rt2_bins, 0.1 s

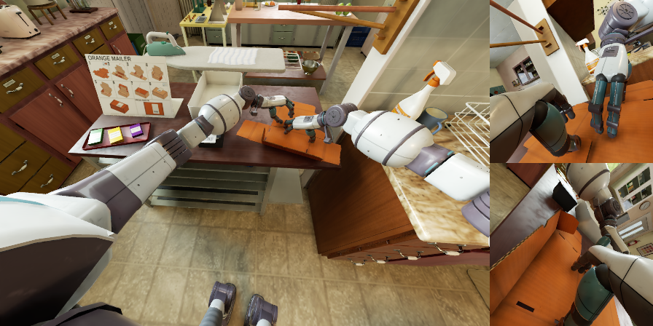R 832 -54 21, 34 -3 -94, 19 98 3, 119, tips 21 -13 151, 30 124 155, 6 130 155. L 917 34 46, 16 -52 -84, -49 69 -53, 38, tips 21 -28 153, 30 -86 154, 6 -87 154. Base. Head 18 55. Camera 173 22 624, 55 18 -82, 31 -95 0

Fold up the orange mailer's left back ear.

0 128 128 128 128 128 128 29 128 128 128 128 128 128 128 128 128 129 132 132 128 128 128 175 128 127 128 128 128 128 128 128 128 128 128 128 128 128
